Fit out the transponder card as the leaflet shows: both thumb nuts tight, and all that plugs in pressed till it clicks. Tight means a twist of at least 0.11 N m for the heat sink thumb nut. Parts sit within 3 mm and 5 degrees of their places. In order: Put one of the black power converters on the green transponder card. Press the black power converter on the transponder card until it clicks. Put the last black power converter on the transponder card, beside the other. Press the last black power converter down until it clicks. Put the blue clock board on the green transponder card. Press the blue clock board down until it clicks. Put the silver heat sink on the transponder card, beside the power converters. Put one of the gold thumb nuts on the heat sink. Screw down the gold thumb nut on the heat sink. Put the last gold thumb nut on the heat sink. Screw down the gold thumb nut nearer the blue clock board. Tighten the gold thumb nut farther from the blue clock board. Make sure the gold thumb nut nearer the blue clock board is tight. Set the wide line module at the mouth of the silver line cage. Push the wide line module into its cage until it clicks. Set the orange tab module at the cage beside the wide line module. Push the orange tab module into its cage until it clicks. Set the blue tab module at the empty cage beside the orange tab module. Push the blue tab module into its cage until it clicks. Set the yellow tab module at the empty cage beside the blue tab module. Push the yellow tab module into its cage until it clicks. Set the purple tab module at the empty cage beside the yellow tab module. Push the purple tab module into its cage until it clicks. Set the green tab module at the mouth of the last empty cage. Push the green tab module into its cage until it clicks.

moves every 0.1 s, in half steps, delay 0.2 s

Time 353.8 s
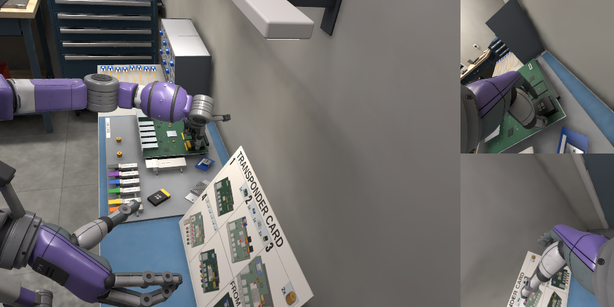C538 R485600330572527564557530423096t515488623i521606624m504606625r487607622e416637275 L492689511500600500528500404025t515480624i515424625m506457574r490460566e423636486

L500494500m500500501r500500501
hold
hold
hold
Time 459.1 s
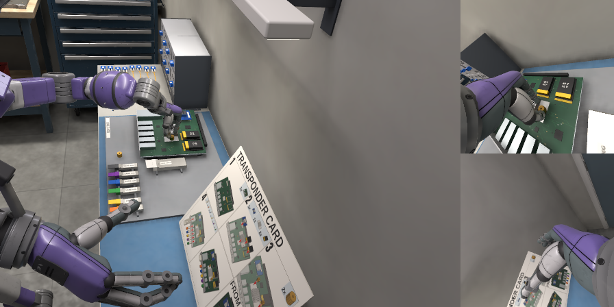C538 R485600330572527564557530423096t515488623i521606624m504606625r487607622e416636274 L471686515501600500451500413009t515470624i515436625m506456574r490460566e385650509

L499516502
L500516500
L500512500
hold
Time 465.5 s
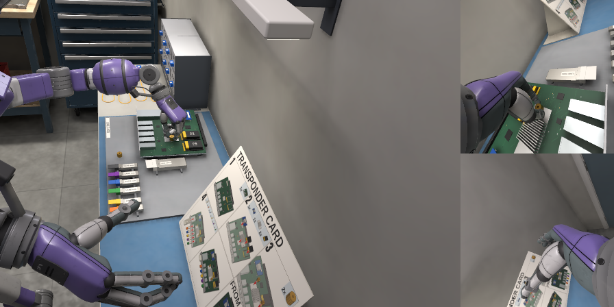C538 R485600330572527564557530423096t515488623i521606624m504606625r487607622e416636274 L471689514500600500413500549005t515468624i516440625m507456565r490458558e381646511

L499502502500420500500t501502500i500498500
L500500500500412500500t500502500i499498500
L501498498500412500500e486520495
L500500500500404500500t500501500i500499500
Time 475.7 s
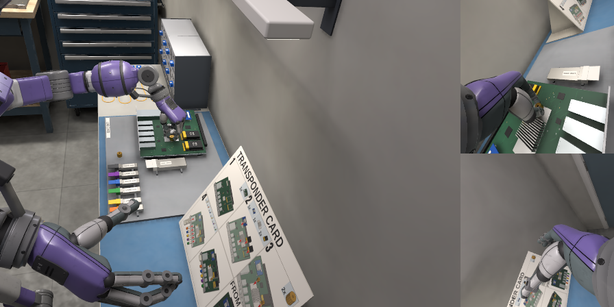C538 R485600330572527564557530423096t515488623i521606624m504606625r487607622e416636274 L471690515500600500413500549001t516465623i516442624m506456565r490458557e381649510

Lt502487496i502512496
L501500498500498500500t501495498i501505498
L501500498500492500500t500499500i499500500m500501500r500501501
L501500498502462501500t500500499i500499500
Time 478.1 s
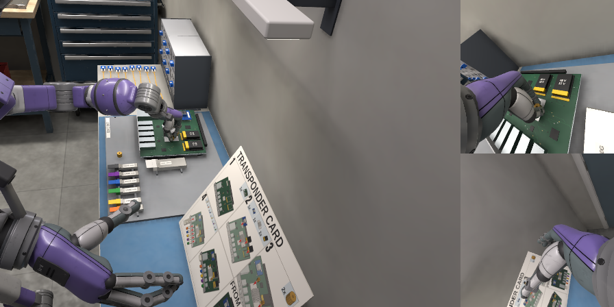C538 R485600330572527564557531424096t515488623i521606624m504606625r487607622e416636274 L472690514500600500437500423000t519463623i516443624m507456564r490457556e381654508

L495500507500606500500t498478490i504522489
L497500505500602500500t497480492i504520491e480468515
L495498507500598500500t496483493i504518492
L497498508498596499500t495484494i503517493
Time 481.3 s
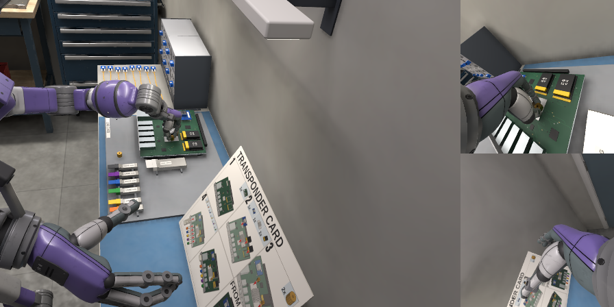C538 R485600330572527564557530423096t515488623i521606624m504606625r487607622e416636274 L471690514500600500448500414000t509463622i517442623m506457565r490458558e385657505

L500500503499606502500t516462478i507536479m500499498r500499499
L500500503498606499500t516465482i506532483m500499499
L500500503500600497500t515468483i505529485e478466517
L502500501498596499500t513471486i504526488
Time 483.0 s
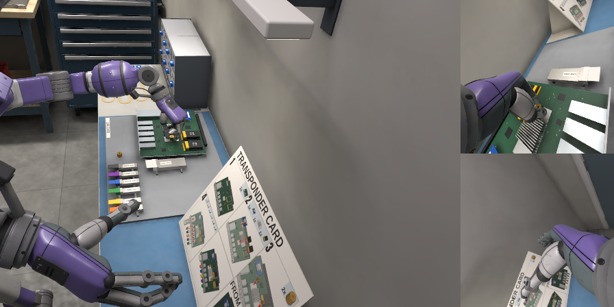C538 R485600330572527564557530423096t515488623i521606624m504606625r487607622e416636274 L471690514500600500406499533005t521467624i516440625m507455563r490457556e376649511

L502500501498398499500e506552477
L500500503500394500500t499502500m500500502r500501501
L499500502500408500500t497503500i500499500m500499504r500502505
L499496502501452498500
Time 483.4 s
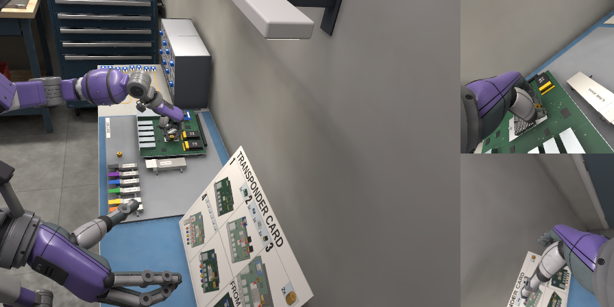C538 R485600330572527564557530423096t515488623i521606624m504606625r487607622e416636274 L471690514500600500409500460005t521467624i516439625m507455563r490457556e376658508

L500500500t497502500i500499500m500502506r500501505
Lt497501500i499499500m500501504r500501504
Lr500501504
Li499499501m500500502r500501503
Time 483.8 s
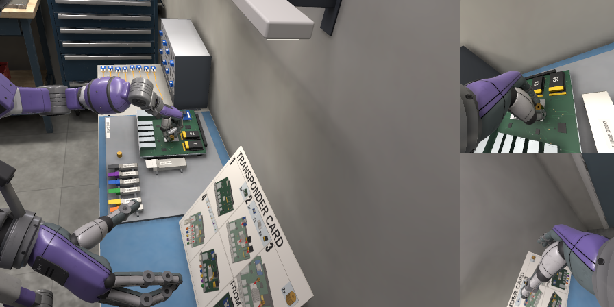C538 R485600330572527564557530423096t515488623i521606624m504606625r487607622e416636274 L471690515501600500426501433009t518470624i516437625m507456568r490459562e379660506

Lt499501501r500500502
Lm500500502
Lt499500500m499500502r500500501
Lt499498500i500502500m499500503
L500500500500502500500t500488497i502512497m500501502r500500499
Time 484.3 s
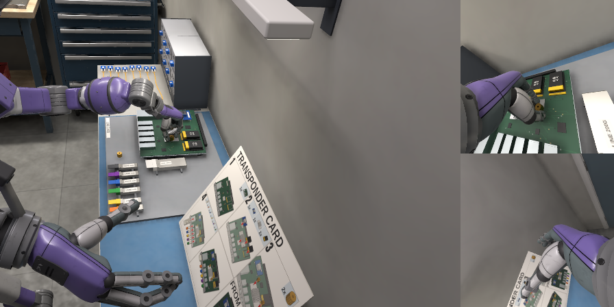C538 R485600330572527564557530423096t515488623i521606624m504606625r487607622e416636274 L471690515501600500425501433010t515471625i515436626m506456572r490460566e379660506

L500500500499504502500t500498500i501503500m500500502r500500501
Lt501490497i502510497m501500500r500500499
L500500500500516500500t502482493i503519492m500500497r500500497
L498500499500546500500t502481493r500500497
L498500499500568500500t501483494i503517493m500500497r500500497
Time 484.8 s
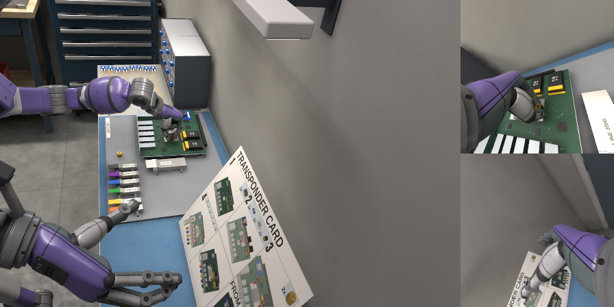C538 R485600330572527564557530423096t515488623i521606624m504606625r487607622e416636274 L471690515500600500423500436003t515466624i516441625m507456574r490460566e378659507

L500498500500578500500t501483494i503518493m500500497r500500497
L500498500500582500500t501484494i503517493m500500497
L500500500498582499500t501485495i503515494m500500497r500500497
L500498500500568497500t501488496i502513495m500500497r500499497
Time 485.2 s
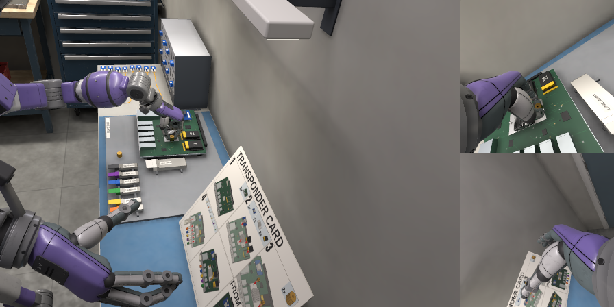C538 R485600330572527564557530423096t515488623i521606624m504606625r487607622e416636274 L471690514499600500402499481002t516466624i516441625m507456570r490460561e374655509

L500498500500534497500t501489497i502512496m500500497
L500498500500510500500t500490497i501511497m500500497r500499498
Lt500490497i502509497m500500497r500499498
Lt500493498i501508498
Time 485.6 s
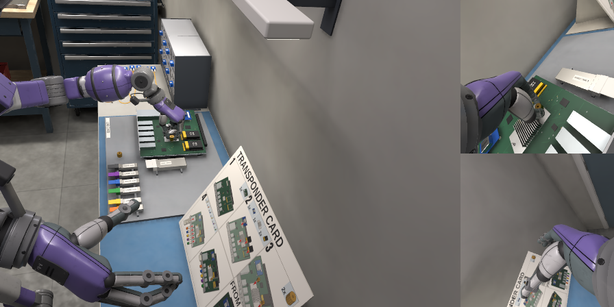C538 R485600330572527564557530423096t515488623i521606624m504606625r487607622e416636274 L471690514501600500402501519002t516466624i516441625m507456566r490459558e376654510

Lt500495499i501506498m500499498r500499499
Lt499497499i500504499m500499500r500499500
Lt499498499i500503499m500500502r500500502
Li500502499m500501503r500501503
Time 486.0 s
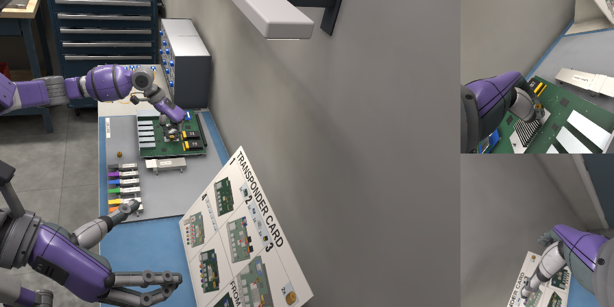C538 R485600330572527564557530423096t515488623i521606624m504606625r487607622e416636274 L471690514500600500402500519004t515467624i516441625m507455563r490457556e376654510

Lt499498499i500502499m500501504r500501503
Lm500500504r500501503
Lt500493498i501507498m500500502
Lt500492498i501509497r500500501
L497500500500498500500t500497499i500503499m500500499r500500499
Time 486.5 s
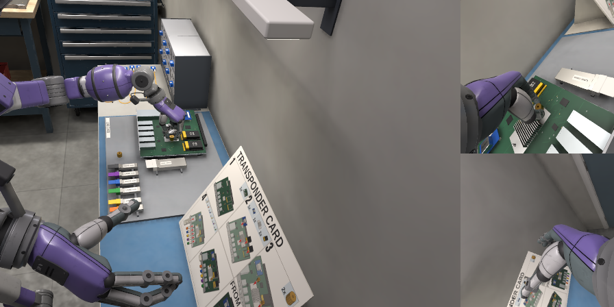C538 R485600330572527564557530423096t515488623i521606624m504606625r487607622e416636274 L471690514500600500402500519004t515467624i516440625m507456568r490459560e376654510

Lt500501500i500499500
L500498500497498500500t500502500i500498500
L500500500496496502500t500503500i500498500
L500500503489484502500t500504500i500497500
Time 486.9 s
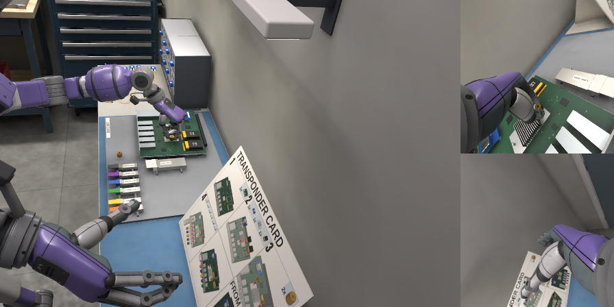C538 R485600330572527564557530423096t515488623i521606624m504606625r487607622e416636274 L471690514500600500402500518005t515467624i516439625m507456567r490459560e376654510

L499500504480468501500t500503500
L498500506473460500500i499497500m500500502r500500502
L498502506471456499500t500501500r500501504
L498502506471456496500t500501501m499499503r500501505
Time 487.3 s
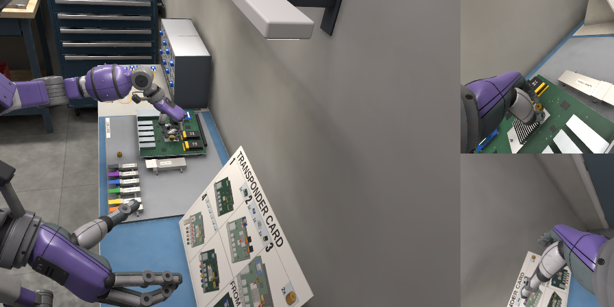C538 R485600330572527564557530423096t515488623i521606624m504606625r487607622e416636274 L471690515500599489400500502010t515471624i516436625m507456567r490459560e375654510

L497502505470456494500i500499500m499500502
L495502504471454492500m500500502r500500502
L495502504474456489500m500500502r500500501
L493502503475456487500m500500502r500500501
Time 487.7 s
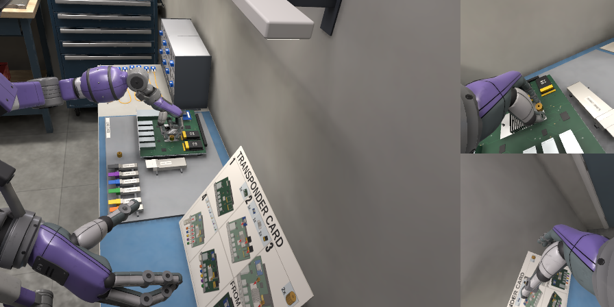C538 R485600330572527564557530423096t515488623i521606624m504606625r487607622e416636274 L471690515510594468405500469012t515472624i515434625m506456570r490460565e369656510

L493502503476458485500m500500502
L497502500484472488500m500500502
Lm500500502
hold
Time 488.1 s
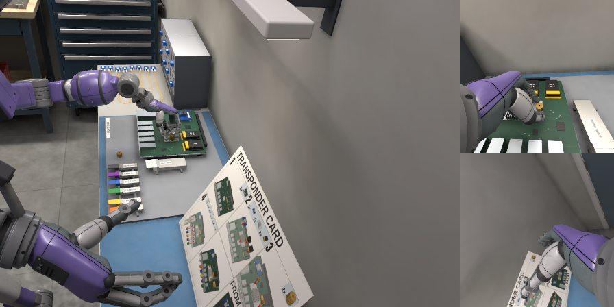C538 R485600330572527564557530424096t515488623i521606624m504606625r487607622e416636274 L470690515531585458419500441012t515472625i515434625m506456573r490460566e361658509

L500500500
hold
hold
hold
Lt500494500i500504500
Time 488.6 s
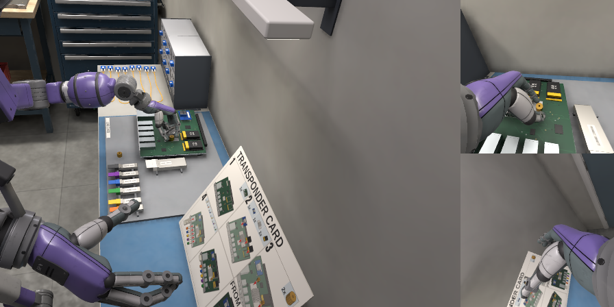C538 R485600330572527564557530423096t515488623i521606624m504606625r487607622e416636274 L470690515533585458420500439012t515472625i515434625m506456574r490460566e361658509

L502502501500502500500
L502502501500504500500t500494500i500504500
Li500505500
L500500500500504500500t501485495i502514496m500500499r500500499
L500500500500506500500t504467484i506530485m500500497r500500497
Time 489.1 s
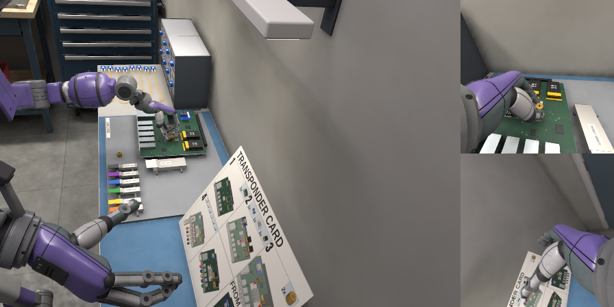C538 R485600330572527564557530423096t515488623i521606624m504606625r487607622e416636274 L470690515532585457419500441005t515467625i515438625m506456574r490460566e361658509

L502500501502518501500t503472487i505525488
L503500502502534501500t503473488i505525488m500500497r500500497
L505500503500544500500t504468485i506530485m500500497r500500497
L505500503500548500500m500500497
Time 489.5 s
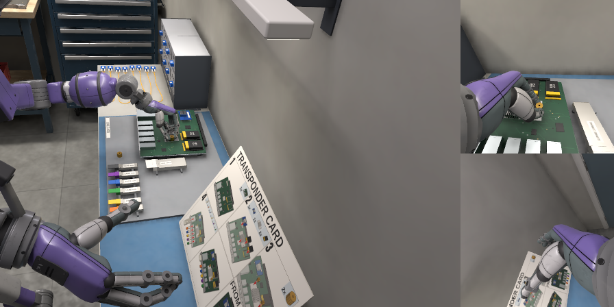C538 R485600330572527564557530423096t515488623i521606624m504606625r487607622e416636274 L470690515527585455414500449001t515464624i516441625m507456572r490460563e364658509

L506500502500550500500t504470486i506528486m500500497r500500497
L506500502500552500500t503473489i504525489m500500497r500499497
L506500499500552500500t503476491i504521491m500500497
L506500499500548500500t502479492i503519492m500500497r500499498
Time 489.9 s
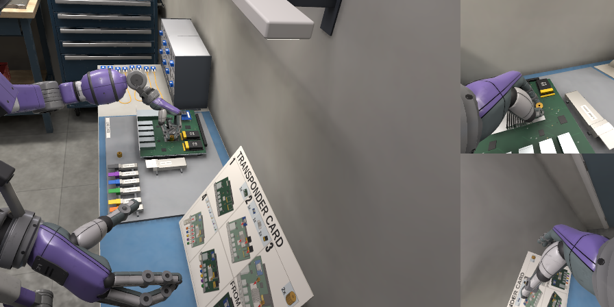C538 R485600330572527564557530423096t515488623i521606624m504606625r487607622e416636274 L471690515509585448401500483001t515465624i516441625m507456568r490460560e378658507

L504498498500530500500t503483494i500517493m500500497r500499498
L502498497t504487496i499513495
Lt504488496i501512496m500499498r500499499
Li502511496r500499499
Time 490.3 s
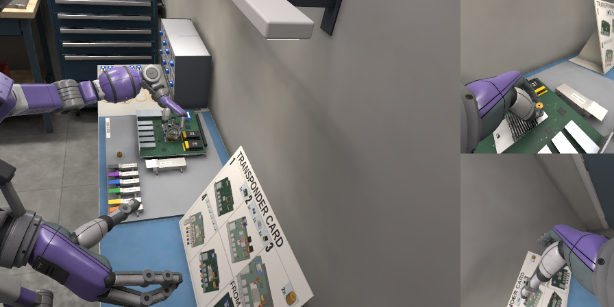C538 R485600330572527564557530423096t515488623i521606624m504606625r487607622e416636274 L471690515494584447401500512001t513464624i516441625m507456564r490458557e390655505

Lt503491497i501508497
Lt501497499i500503499m500501500
L500500500500498500500t499500500i500499500m500501501r500501501
L500500500500496500500t500501500i500499500
L500500500500492500500t500501500i500498500
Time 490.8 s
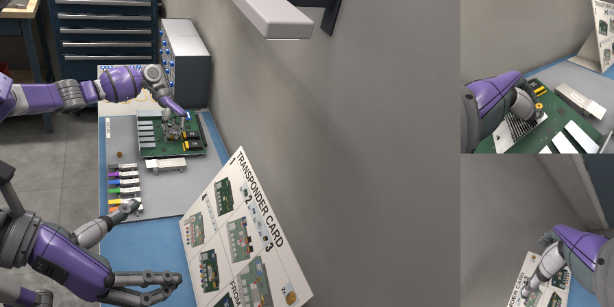C538 R485600330572527564557530423096t515488623i521606624m504606625r487607622e416636274 L471690515494584447401500511004t513466624i516440625m507456563r490457556e389655505

L497502500502478501500t501502500i500498500
L496502502502464501500t501503500i500496500
L494500501500456500500t501503500i500498500
L494500498498450499500t500503500
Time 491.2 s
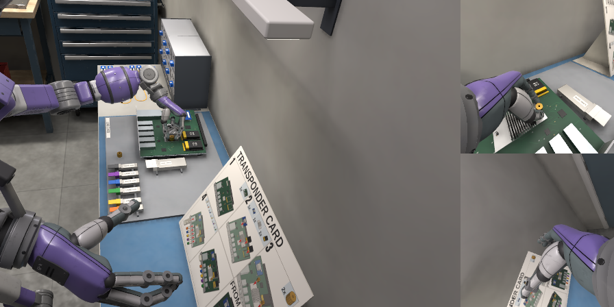C538 R485600330572527564557530423096t515488623i521606624m504606625r487607622e416636274 L471690515502585447400499495007t514469624i516437625m507456564r490458557e382657507

L494500498501450498500m500501504r500501503
L496500499500450500500t501501500m500500506r500501505
L497500498498448499500m500500503
L495500497498452499500m500500502r500501504e458484507
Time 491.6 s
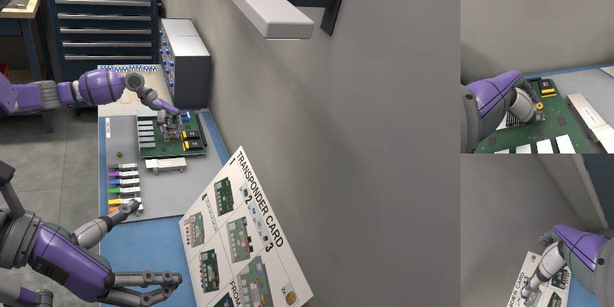C538 R485600330572527564557530424096t515488623i521606624m504606625r487607622e416636274 L470690515521585452409500459010t514471624i516436625m507457567r490459559e367658509

L497498498498472499500i499499500m500500502r500501504
L500500500500488500500m499499504
Lr500500503
Lm500500502
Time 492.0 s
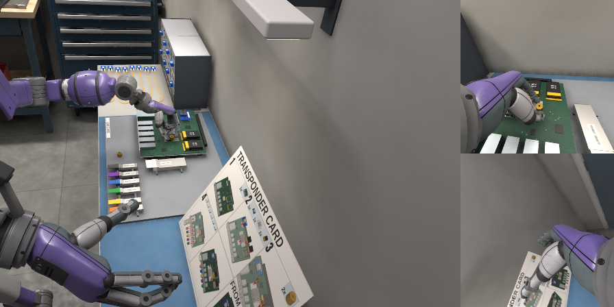C538 R485600330572527564557530423096t515488623i521606624m504606625r487607622e416636274 L470690515532585458421501439011t515471624i515435625m507456570r490460564e361656510

Lm500500502
hold
Lm500500502
hold
Lt500497500i500502500
L500500500500502500500t500495500i500504500
L500498500500504500500i500505500
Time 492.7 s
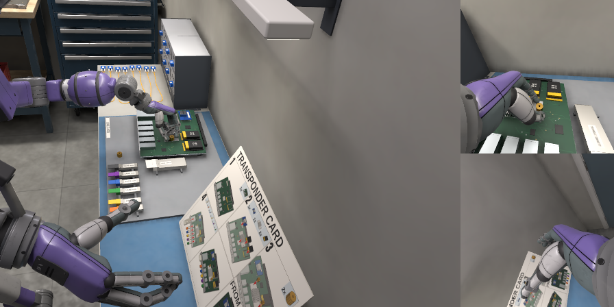C538 R485600330572527564557530423096t515488623i521606624m504606625r487607622e416636274 L470690515532585458421500439010t515471624i515435625m506456574r490460566e361656510

Lt500496500i500505500
L500500500500502500500t501493498i501506498
L500500500500504500500t503476490i504523490m500500497r500499498
L501500498500506500500t506461479i508536479r500500497
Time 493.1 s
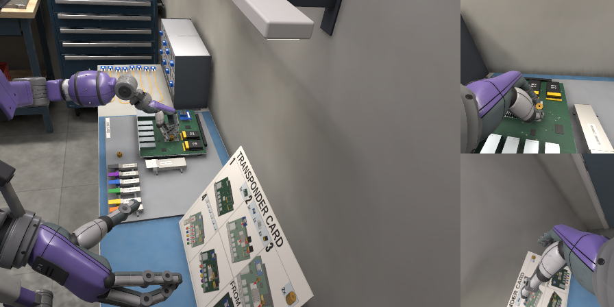C538 R485600330572527564557530423096t515488623i521606624m504606625r487607622e416636274 L470690515531585458419500441004t515467624i516440625m506456574r490460566e361656510

L502500501500518500500t506457474i509540473m500500497
L503500502500534500500t507456471i510542470m500500497r500500497
L505500503500544500500t507457473i510541471m500500497r500500497
L505500503500550500500t507460476i509539475m500500497
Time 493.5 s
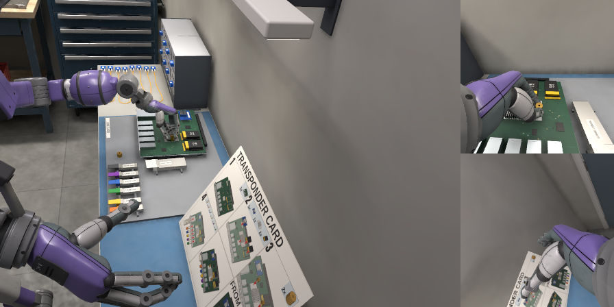C538 R485600330572527564557530423096t515488623i521606624m504606625r487607622e416636274 L470690515525585454412500453000t515463623i516441624m507456571r490460563e364656510

L508498503500552500500t506463478i508538477m500500497r500500497
L509500501500552500500t506465480i508536479m500500497
L507500500500552500500t505467482i507534481m500500497r500499497
L507498500500548500500t505468483i507532483m500500497
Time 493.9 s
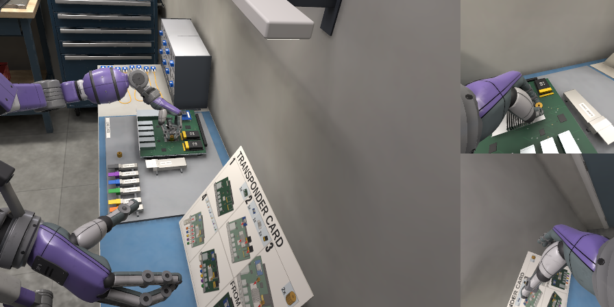C538 R485600330572527564557530423096t515488623i521606624m504606625r487607622e416636274 L471690515506585447401500489000t515464623i516441624m507456567r490460559e378657507

L506498499500530500500t504469484i506531484m500500497r500499498
Lt504469485m500499498
Lt505469485i506528485r500499499
Lt505470486r500499499
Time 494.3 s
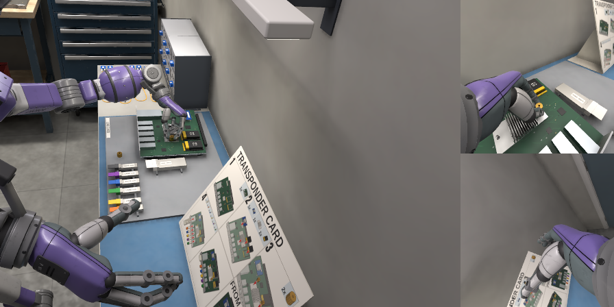C538 R485600330572527564557530423096t515488623i521606624m504606625r487607622e416636274 L471690515494585447401500511001t515464623i516441624m507456563r490458557e389654505

Lt504478491i504522491
Lt501492498i501508498
L501498498500498500500t500501500i500499500r500501501
L501500498500496500500i500499500
L498500499500494500500t500501499i500498499
L497500500500480500500t500501499i500498500
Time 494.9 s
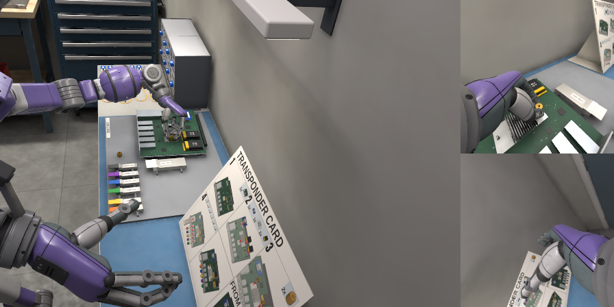C538 R485600330572527564557530423096t515488623i521606624m504606625r487607622e416636274 L471690515495585447401500511004t514467624i516440625m507455563r490458556e389654505

L496502502500462500500t501501499i500497500
L494502501500454500500t501501500i500499500
L493500500500450500500i500501500
L494500498500450500500t500503500i500501500m500500502r500500502
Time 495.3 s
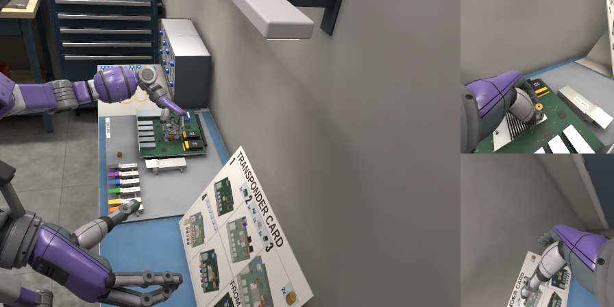C538 R485600330572527564557530424096t515488623i521606624m504606625r487607622e416636274 L471690515505585447400500491008t514469623i516438624m507455563r490458557e377657508

L494500498500448500500t500502501i499499501r500501504
L497500498498450499500r500501504
L497498498498454499500i500499500m500499503r500501503
L497500498498470499500i500499500m500501506r500500504e478486507
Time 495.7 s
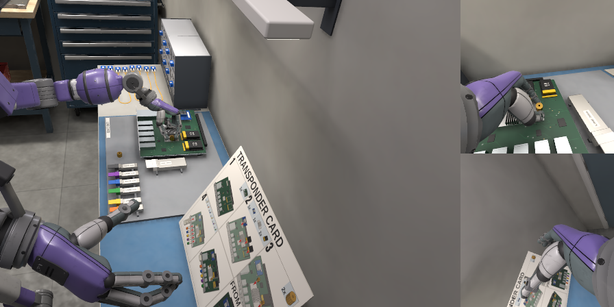C538 R485600330572527564557530424096t515488623i521606624m504606625r487607622e416636274 L470690515524585454411500454010t514471624i515437625m507455565r490459560e363656510

Lt501500500m500501504r500500504
L500500500m499500503
Lm499500502r500500502
hold
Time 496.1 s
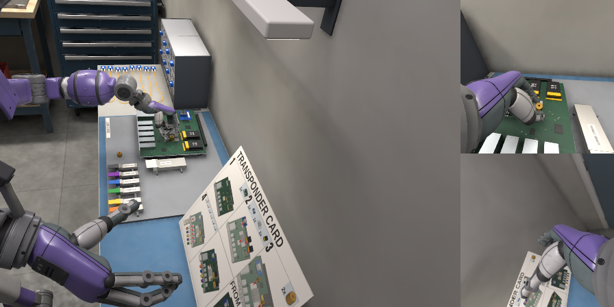C538 R485600330572527564557530423096t515488623i521606624m504606625r487607622e416636274 L470690515533585458420501439011t515471624i515436625m507456569r490460564e360654511

Lm500500502
Lm500500502
Lm500500502
Lt500498500i500502500m500501503
Lt500496500i500505500
L502500501500502500500m500500501
L502500501500504500500t500496500i500504500
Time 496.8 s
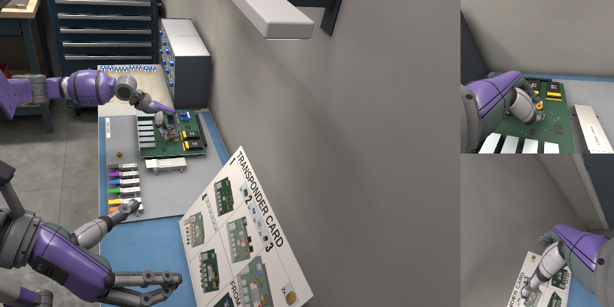C538 R485600330572527564557530423096t515488623i521606624m504606625r487607622e416636274 L470690515532585458420500439009t515470624i515436625m506457574r490460566e360654511

Lt500495499i501506498
L500500500500504500500t503473489i505527487m500500498r500500498
L500500500500506500500t506456474i510542472m500500497r500500497
L502500501500518500500t507454470i510544468m500500497
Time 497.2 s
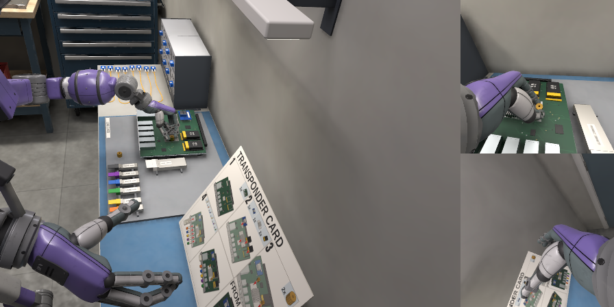C538 R485600330572527564557530423096t515488623i521606624m504606625r487607622e416636274 L470690515532585457419500441003t515467624i516441625m506456574r490460566e361654511

L503500502502534501500i510544468m500500497r500500497
L505500503502544501500t507457473i510543470m500500497r500500497
L507500505500550500500t506461477i509541473m500500497
L508500503500552500500t506465481i508538478m500500497r500500497
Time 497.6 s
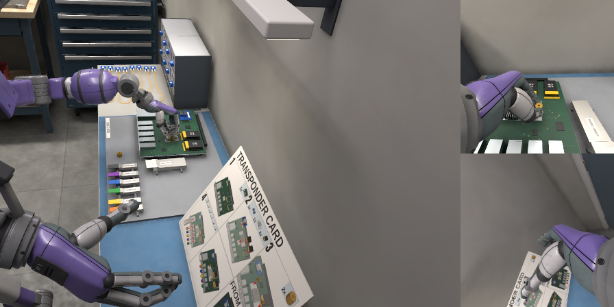C538 R485600330572526564557530423096t515488623i521606624m504606625r487607622e416636274 L470690515523585453410500456000t515463623i516441625m506456570r490460562e366655510

L508500503500552500500t505470485i507533482m500500497
L507500500500552500500t504474488i505529486m500500497r500499497
L506500499500548500500t503477490i505525489m500500497
L504500498500532500500t502479492i504522491m500500497
